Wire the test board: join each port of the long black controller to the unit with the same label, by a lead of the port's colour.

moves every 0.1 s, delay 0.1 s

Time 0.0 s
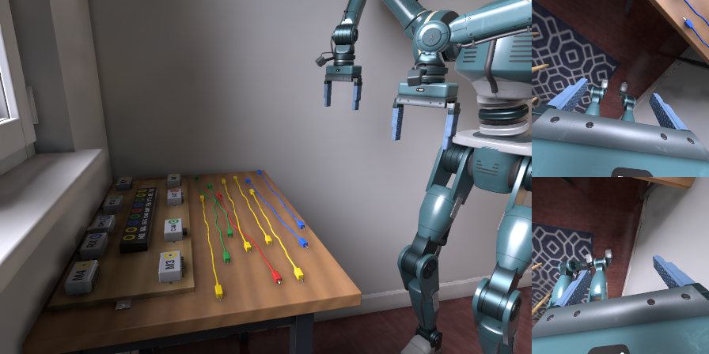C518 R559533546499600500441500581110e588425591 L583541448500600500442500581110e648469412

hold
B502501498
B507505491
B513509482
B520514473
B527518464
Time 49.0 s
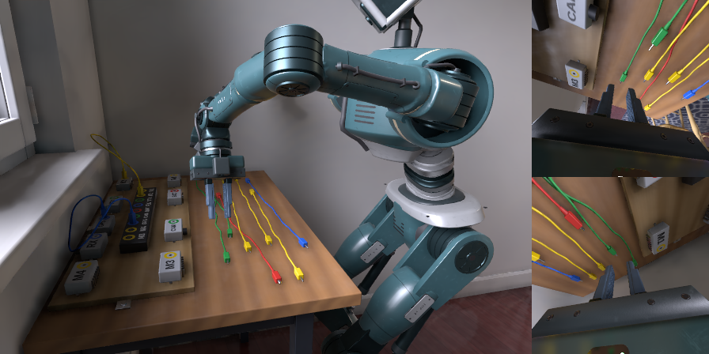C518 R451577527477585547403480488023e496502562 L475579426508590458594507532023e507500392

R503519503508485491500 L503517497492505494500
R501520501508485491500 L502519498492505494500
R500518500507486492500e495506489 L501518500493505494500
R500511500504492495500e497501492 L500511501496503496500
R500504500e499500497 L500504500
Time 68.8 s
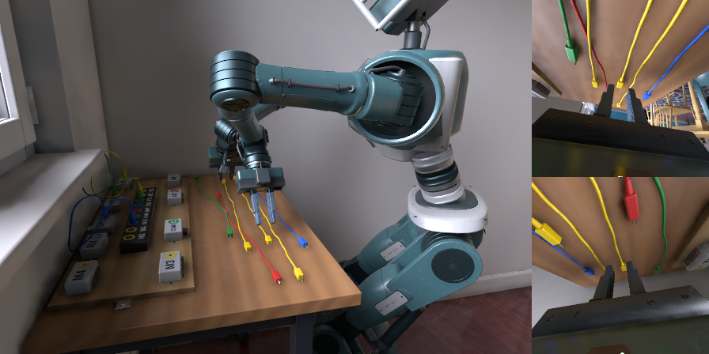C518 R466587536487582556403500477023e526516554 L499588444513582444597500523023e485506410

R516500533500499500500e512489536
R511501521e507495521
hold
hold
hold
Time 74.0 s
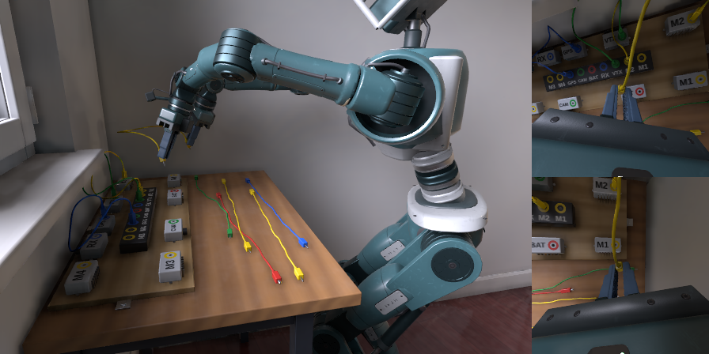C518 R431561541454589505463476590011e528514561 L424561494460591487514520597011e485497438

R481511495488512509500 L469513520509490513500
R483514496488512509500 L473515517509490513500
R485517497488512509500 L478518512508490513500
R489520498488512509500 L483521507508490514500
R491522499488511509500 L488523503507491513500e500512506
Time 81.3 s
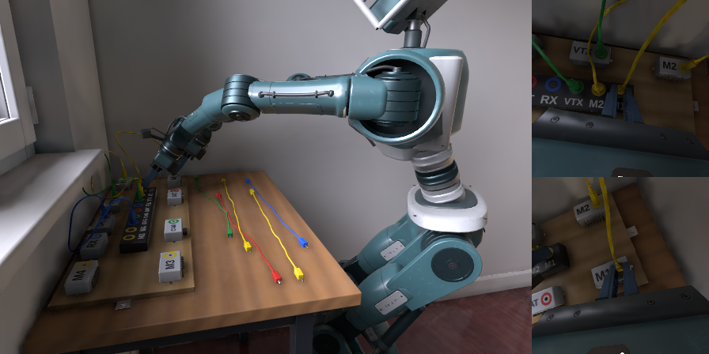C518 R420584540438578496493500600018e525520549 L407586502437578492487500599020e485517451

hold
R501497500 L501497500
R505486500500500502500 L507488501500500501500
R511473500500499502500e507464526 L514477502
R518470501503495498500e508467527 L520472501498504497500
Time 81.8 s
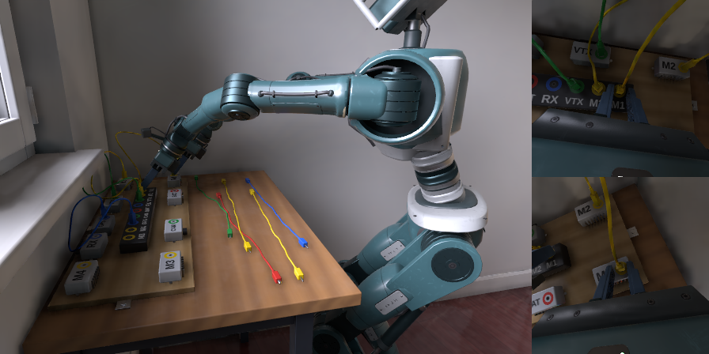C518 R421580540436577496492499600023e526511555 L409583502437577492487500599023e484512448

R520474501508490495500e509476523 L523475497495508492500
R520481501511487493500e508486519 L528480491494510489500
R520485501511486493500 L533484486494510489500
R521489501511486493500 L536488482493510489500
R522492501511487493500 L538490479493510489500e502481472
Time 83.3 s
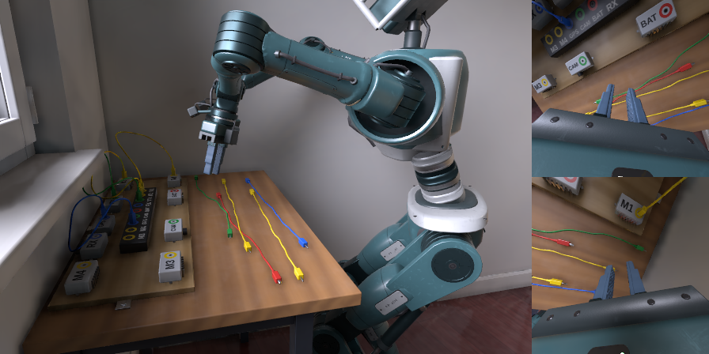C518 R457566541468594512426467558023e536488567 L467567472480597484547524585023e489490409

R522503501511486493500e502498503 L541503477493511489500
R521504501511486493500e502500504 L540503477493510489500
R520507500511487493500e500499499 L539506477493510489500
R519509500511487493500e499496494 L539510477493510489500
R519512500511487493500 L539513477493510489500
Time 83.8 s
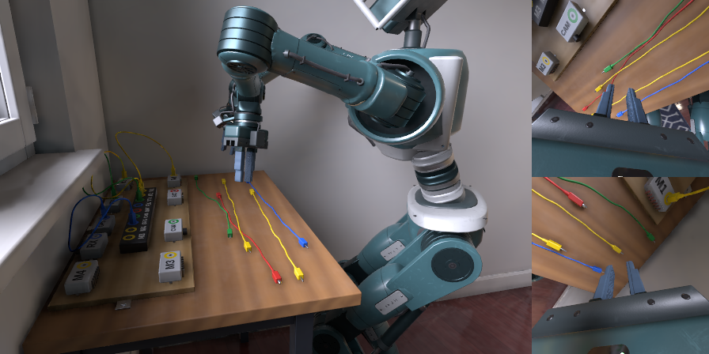C518 R469569541476594526409469527023e536487567 L491570457496596473569522569023e491491401

R518513501511487493500e497503496 L538515478493510489500
R518514501511487493500e496509500 L537516478493510489500
R518514500510487493500 L537517479494510489500
R517515500510487493500 L534517481494510489500
R514516500511487493500e494509493 L530518483493510490500
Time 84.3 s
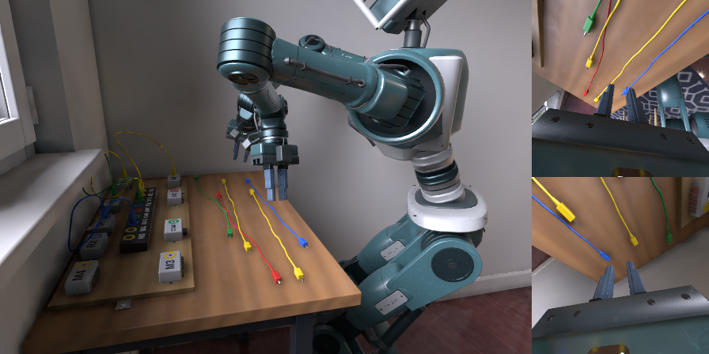C518 R479577541480590540402479498023e534489565 L511578445509592461585514552023e490497401

R510517500511487493500e492516494 L521518487493510490500
R506518500511487493500e491516491 L513519492493510489500e491523511
R503519499511486493500e491516488 L506520497494510489500e491525514
R501519499510487493500e491521490 L502520499494510490500
R500512500507492496500e495517497 L500512500496506494500
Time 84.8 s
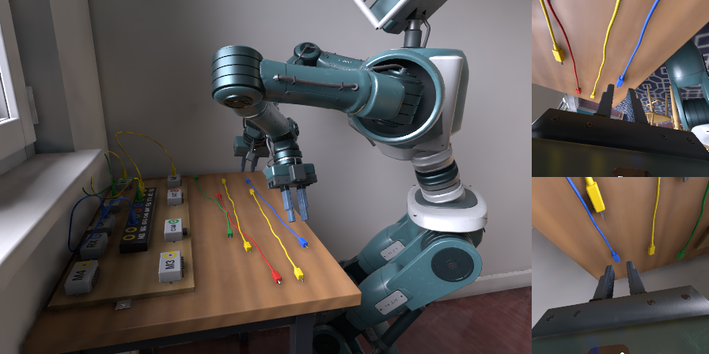C518 R482585541481583552404494473023e530498560 L518588441516584449594503535023e485507409

hold
R500500500 L500500500
L500500500500500500500
R500501501
R500502505504500501500e498506498 L501502496496500498500
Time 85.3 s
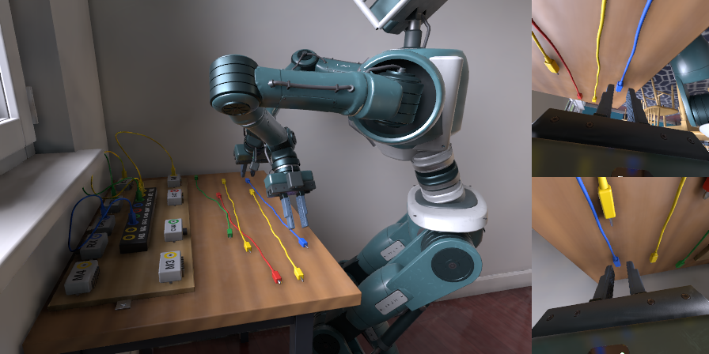C518 R482588541480582554405498469023e529500560 L518590442517582446595501531023e485508410

R500505509509500502500e497513498 L503504492491501497500
R499507510511499502500e496513494 L503505490489501496500
R499507511511499503500e496514494 L503505491489500496500
R499507510511499503500e497518497 L503506491489500496500
R500508508510499503500e497516495 L503507492489501496500
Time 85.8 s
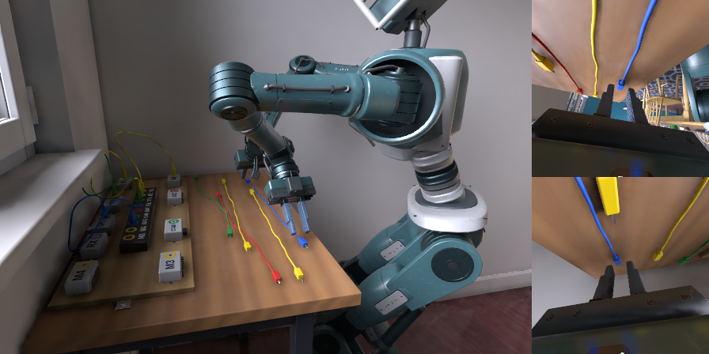C518 R481590546477571567405499468023e527508558 L519592437522571433595500531023e483512417

R499510506507500502500e498515496 L502508494493501497500
R499509505e499512499 L501509495
R500507503e500507501 L501506497
Re500503501
hold
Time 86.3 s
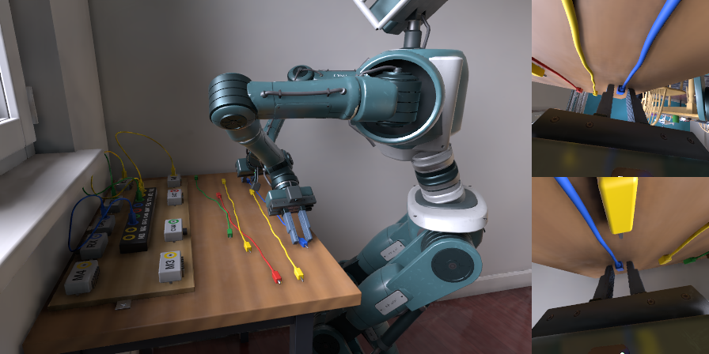C518 R481594549475564572406500467023e527513557 L520595435523564427595500530023e483516420

R500500500500500500477 L501502499500500500477
hold
hold
hold
hold
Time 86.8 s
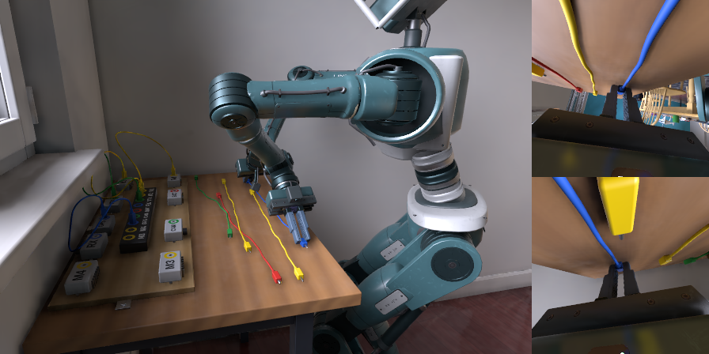C518 R481594549475564572406500467011e527513558 L520595435523564427595500530011e483516420

hold
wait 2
R501487497 L499489503
R502473494499500500500 L498476506501499501500
R501468493495504503500 L496467508504498504500
R500469495491509506500 L494465509507496506500
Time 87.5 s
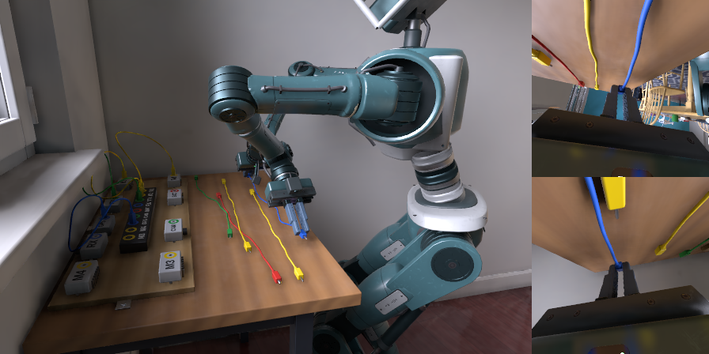C518 R482585547475566571405497469011e528507560 L519587437522567429595502531011e483510417

R499471496490512507500 L490463510509495507500
R498472498490512508500 L487462510509495508500
R496473499489512508500 L483462511509495508500
R494473500489511508500e509485513 L480464513509496507500
R494474501489511508500e509485511 L475470515509496507500e511479486
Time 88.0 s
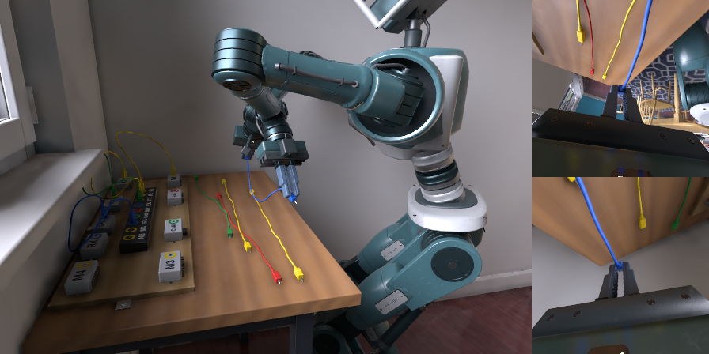C518 R480570545479576561403479493011e532499567 L511567443517581444591508540011e489495405

R494475500489511508500 L471477517509495508500
R491479500489511507500 L467485520509495508500
R487483500489512507500 L464492522509495508500
R483488500489512508500 L462496523509496508500
R479491500490511508500 L461496524509496508500
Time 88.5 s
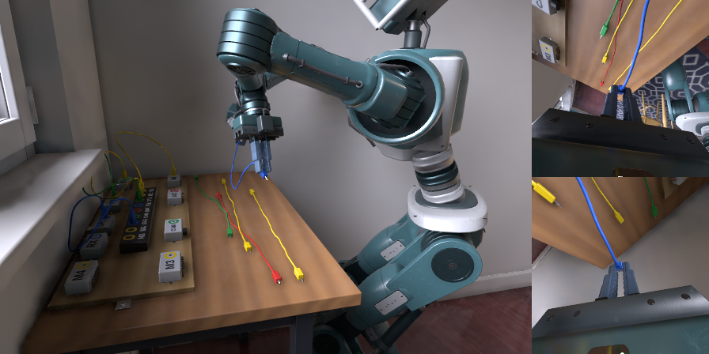C518 R473559545478585548409465522011e535496572 L491559456509592461585514551011e491491403

R477492499490511508500 L460495524509495508500e498497507
R478492499490510507500 L463494522509496508500e499496507
R486495500494506505500 L477496514506498506500
R495499500498502502500
hold
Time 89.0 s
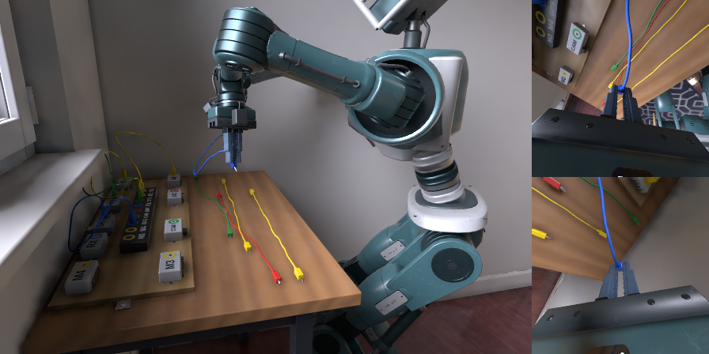C518 R466556545476588540416461536011e535497571 L479557463502596471581516557011e490490406

hold
hold
hold
hold
B500501503
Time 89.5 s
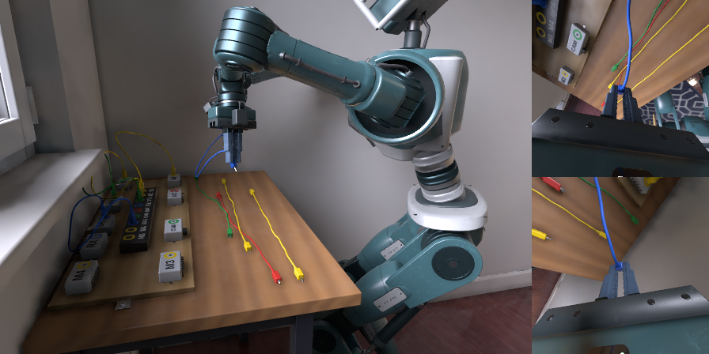C518 R466556545476588540415461536011e535497571 L479557463502596471581516556011e490490406

B501503515
B502507532
B503510548
B503513559
B503514565
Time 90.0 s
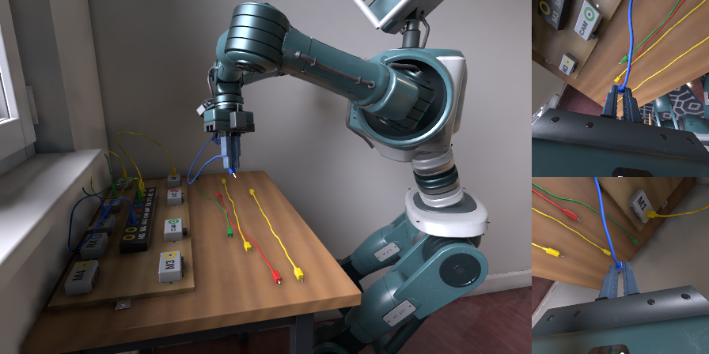C518 R455556524471588537411461525011e520497559 L479557445505596472573516567011e498490390

B503515566
B503513562
B502511553
B502508539
B501505522
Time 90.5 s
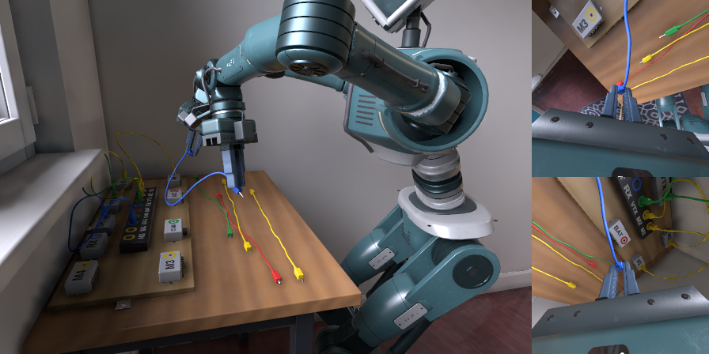C518 R445556488464588530408461505011e501497536 L485557416511596474557515581011e515490366

hold
R500500501499500500500
hold
hold
hold
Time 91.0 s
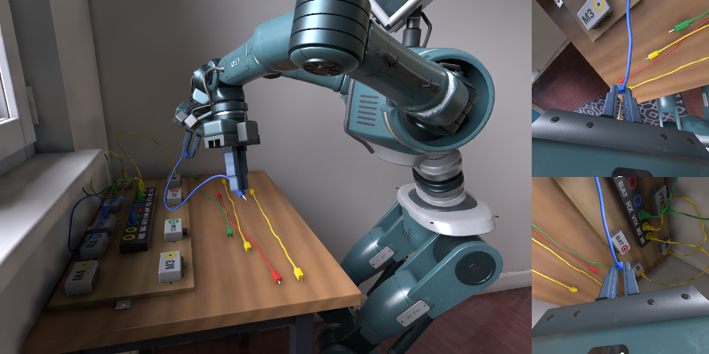C518 R445556486464588529408461505011e501497535 L486557414512596474556516581011e516490365

hold
hold
R493502497494505502500 L483502503502498505500
R487504494489510503500 L465504506505496509500
R484505494487512503500 L458505507506495511500
R484504493486512504500 L458505507506495512500
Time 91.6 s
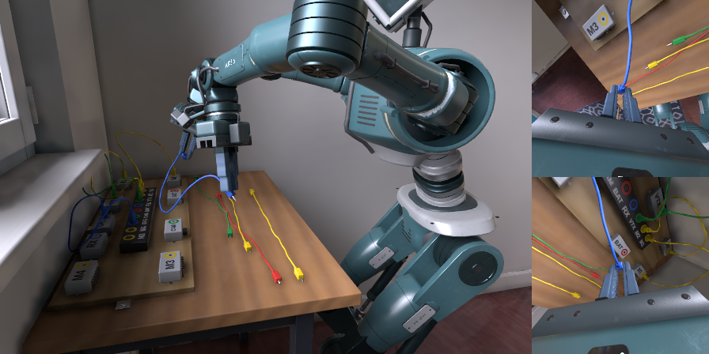C518 R442557485464590523410459517011e500500535 L476558416505598478552516584011e514492366

R485504493486512505500 L459504507506495512500e494504506
R485504494486512504500 L459504507506495512500e494503507
R484505493486512504500 L459505508506495512500e493505508
R484504493487512504500 L458505507506495512500e492507508
R485504493487511504500 L458504507506496512500e493506508
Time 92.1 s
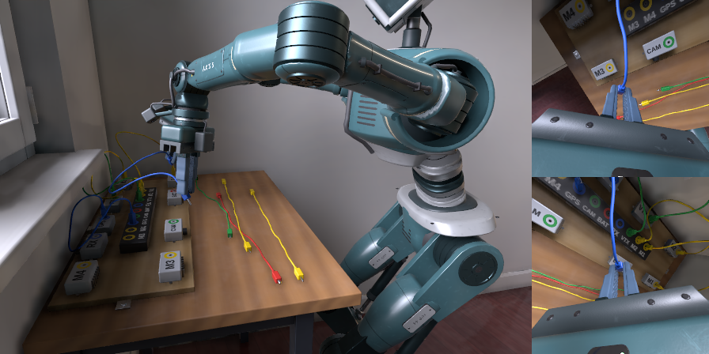C518 R433560481460591508421461547011e499505537 L454560421485598489540516590011e510495371

R485504493486511504500 L459504507507496512500
R484505494486512504500 L459505507506495511500
R484504494487512504500 L459505507506495511500
R485505494487512504500 L459505508506495512500
R485505493487512504500 L460504507506495512500
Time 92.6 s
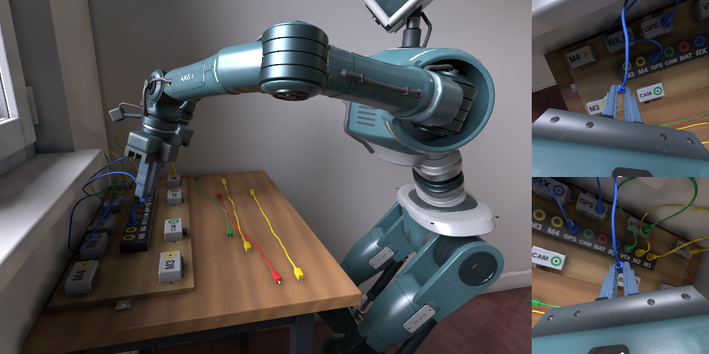C518 R424562477453588493438472574011e499511537 L430563425464593499527511596011e505501377

R485505493486512504500 L461505507506495512500e491510514
R486507494486511504500 L463507506506495512500e492509514
R487510495487511504500 L468510506506495512500
R488514496487512504500 L474514505506495512500
R491518496487512504500e501513503 L481518503506495512500
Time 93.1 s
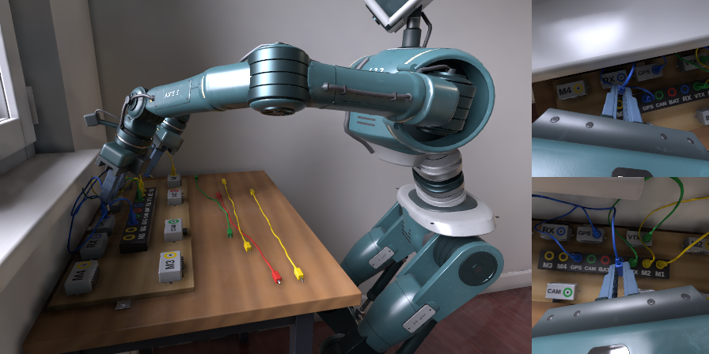C518 R416567474444581483458490590011e499517537 L411568429445583505516504599011e502507383

R492521497487511504500e501513503 L487521502506496511500
R493524497492507502500 L491524501504498506500
R494524498 L494524500501499502500
R497515499 L496515501
hold
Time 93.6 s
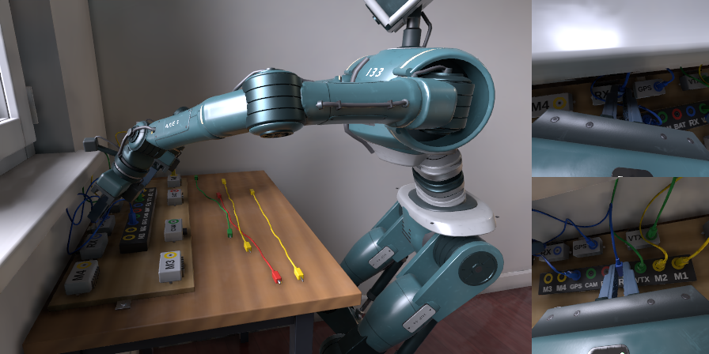C518 R413578473440577479468500595011e499524536 L407579429437577507512500599011e501515385

hold
hold
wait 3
R500501499 L500501500
R500503499 L500504500
R500504499 L500506500
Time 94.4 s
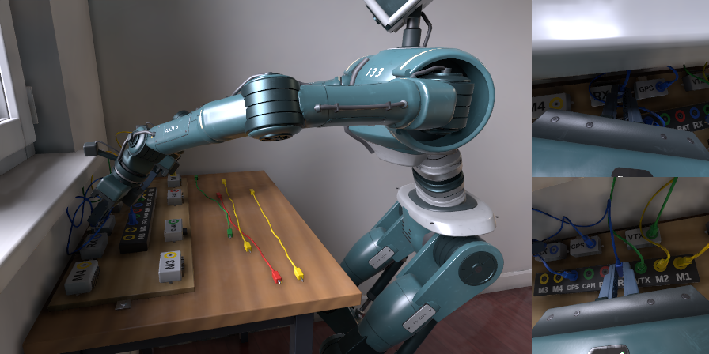C518 R413578473439577479468500595011e499524535 L406579429437577507512500599011e500515385

R500504500 L500505500
R500504500 L500504500
R500505500 L500505500
R501506500 L500506500
R501506501 L501506500
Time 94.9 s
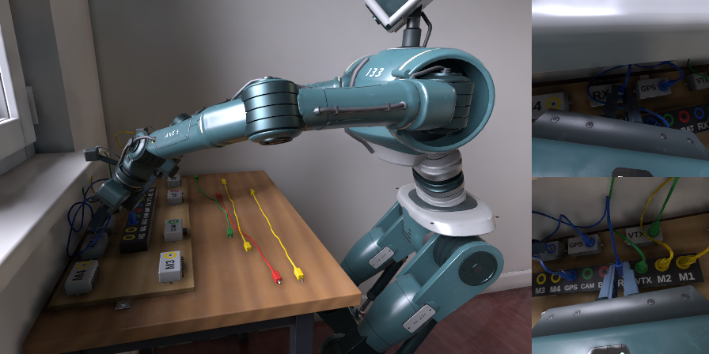C518 R413580472439577479468500595011e499526535 L406582429437577507512500599011e500516385

R500506501 L501507499
R500507501 L501509499
R500510501 L501510499
R500512501 L502511499
R501515501501500498500 L502512499499500497500
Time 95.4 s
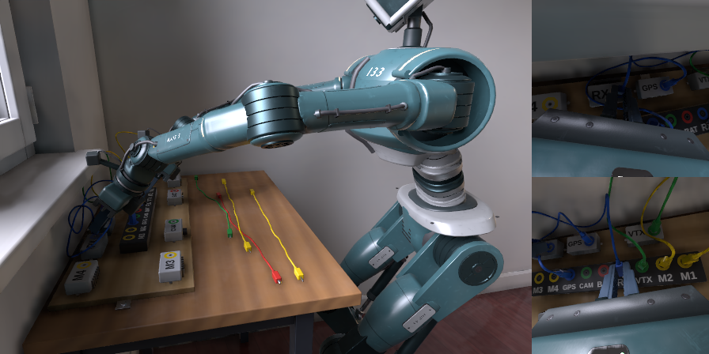C518 R413581472439576479467500595011e499526535 L406584430435576508512500599011e500518385

R501517502 L503514499499500496500
R502519502502500496500 L503516498499500495500
R502522503 L504518498
R503524503502501496500 L504520498499500495500
R504525503502501495500 L505522498499500494500
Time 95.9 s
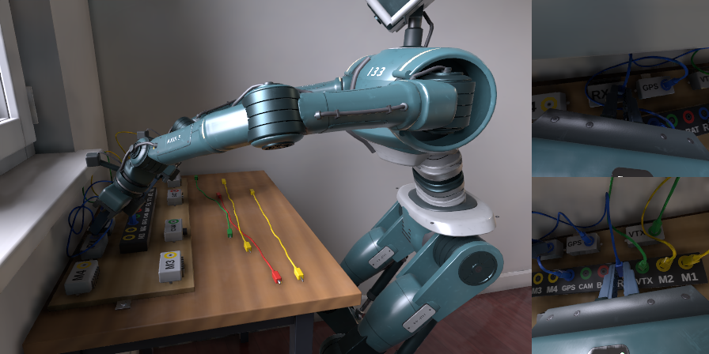C518 R412582472439576479467500594011e499527534 L406585429436576508512500599011e500519386

R499502500500500499500 L499501500500500499500
R499500500 L500501500
hold
hold
hold
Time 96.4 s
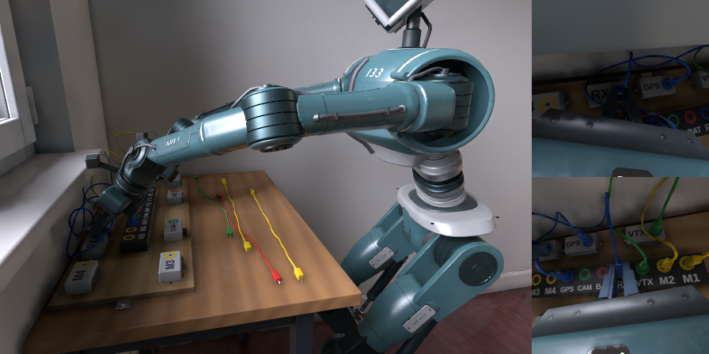C518 R412582472439576479467500595011e499527534 L406585429437577508512500599011e500519385

hold
R500498500 L502498500
R500496500 L502496500
hold
hold
hold
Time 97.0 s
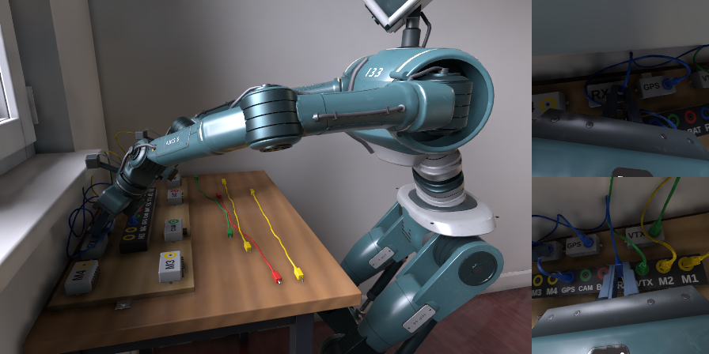C518 R412581472439576479467500595011e499527535 L406585429437577508512500599011e500519385

L501499500
hold
hold
R500500500
L500500500500500500500
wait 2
R500500500
L500500500500500500512
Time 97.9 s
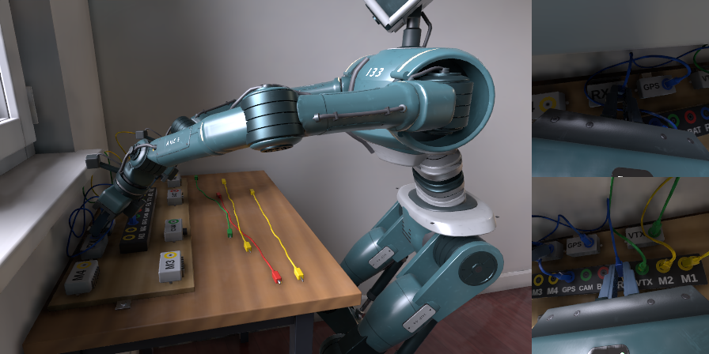C518 R412581472439576479467500595011e499527534 L406585429436577508512500599011e500519385

hold
hold
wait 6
R500501500
R500504500
R500506500
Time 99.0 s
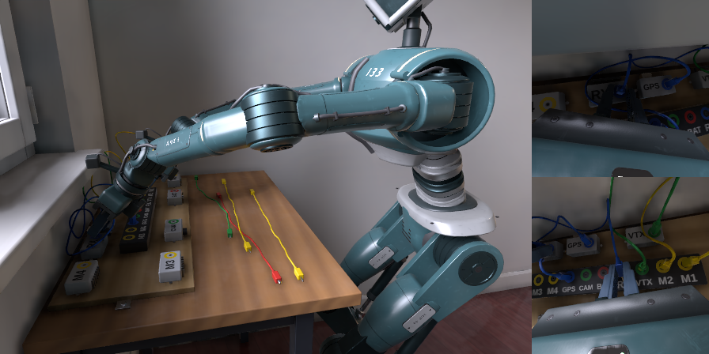C518 R412581472439576479467500595011e499527534 L406585429436577508512500599023e500519385

R500506500
R501506500
R501509501501500499500 L500500500
R502511501501500498500
R502514502501500497500
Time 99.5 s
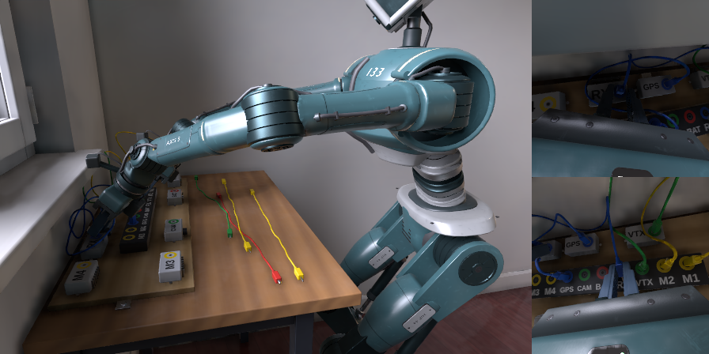C518 R412582472439576479467500595011e499528534 L406585430436577508512500599023e500519385

R502516502
R503519502502500497500
R504521503
R505522503502500496500
R506523504502500495500
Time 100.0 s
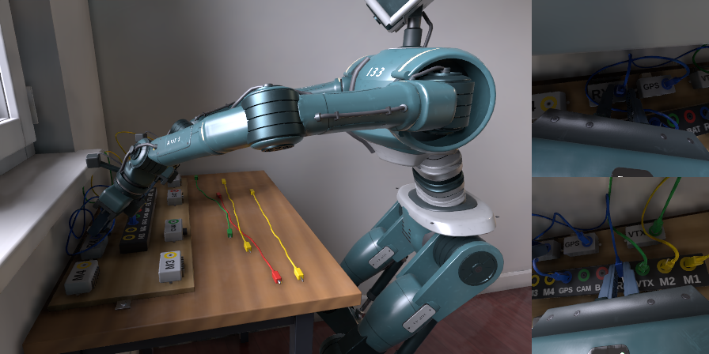C518 R411583472439576479467500594011e499529533 L406585429436577508512500599023e500519385

R506524504503500495500
R506523504503500495500
R506524504
R499502500500500500500
hold
